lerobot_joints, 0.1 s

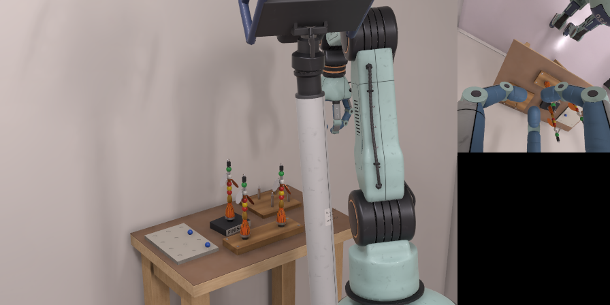R joints 31 -1 103 4 71 -121, 343 -195 290, 0 0 -100, 1 100 0, 22, tips 0 -19 133, 16 9 132, -17 10 132. Torso joints 283. Base. Camera -991 1041 937, 77 -53 -36, -57 -82 -2
{"j1.pos": 30.9, "j2.pos": -0.5, "j3.pos": 102.9, "j4.pos": 4.0, "j5.pos": 71.4, "j6.pos": -121.2, "grip.pos": 15, "thumb_x.pos": 0.0, "thumb_y.pos": -18.6, "thumb_z.pos": 132.8, "index_x.pos": 16.4, "index_y.pos": 9.5, "index_z.pos": 132.2, "middle_x.pos": -16.7, "middle_y.pos": 9.9, "middle_z.pos": 132.3, "t1.pos": 282.5, "forward.pos": 0.0, "left.pos": 0.0, "turn_left.pos": 0.0}

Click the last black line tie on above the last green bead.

{"done": true}
